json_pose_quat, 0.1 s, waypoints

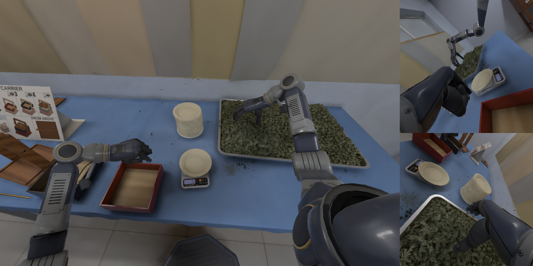R 568 -349 913, 7 1 -100, 39 92 3, 95, tips 15 -8 124, 21 101 125, 4 102 125, -12 102 122, -28 102 104. L 453 118 899, 15 -49 -86, 1 87 -49, 0, tips 21 -44 80, 17 -47 124, 6 -43 75, -10 -40 66, -22 -38 60. Base. Head -12 47. Camera 112 -17 1383, 67 -14 -73, -21 -98 0
{"right": {"position": [0.568, -0.349, 0.913], "rotation": [0.034, 0.197, 0.980, 0.011], "gripper": 0.095, "thumb": [0.015, -0.008, 0.124], "index": [0.021, 0.101, 0.125], "middle": [0.004, 0.102, 0.125], "ring": [-0.012, 0.102, 0.122], "little": [-0.028, 0.102, 0.104]}, "left": {"position": [0.453, 0.118, 0.899], "rotation": [0.075, -0.017, 0.964, -0.255], "gripper": 0.000, "thumb": [0.021, -0.044, 0.080], "index": [0.017, -0.047, 0.124], "middle": [0.006, -0.043, 0.075], "ring": [-0.010, -0.040, 0.066], "little": [-0.022, -0.038, 0.060]}, "base": [0.000, 0.000, 0.000], "head": [-0.209, 0.819]}

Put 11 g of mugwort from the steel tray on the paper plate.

{"right": {"position": [0.579, -0.361, 0.836], "rotation": [0.040, 0.200, 0.979, 0.028]}, "left": {"position": [0.452, 0.118, 0.900], "rotation": [0.082, -0.014, 0.964, -0.253], "thumb": [0.022, -0.044, 0.080], "index": [0.017, -0.047, 0.125], "middle": [0.006, -0.043, 0.074]}, "head": [-0.197, 0.818]}
